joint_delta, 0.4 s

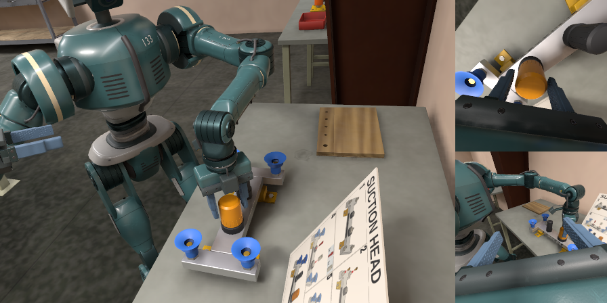R joints 2 50 37 120 -42 91 -53, 303 -274 1187, 11 98 -18, 98 -7 20, 110. L joints 88 3 -92 66 -92 88 -136, 512 -34 960, 1 1 -100, 34 94 1, 59. Torso joints 420. Base. Camera 984 -350 1500, -67 48 -57, 64 75 -13

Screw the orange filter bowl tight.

L498498503499496503998500 B500500500
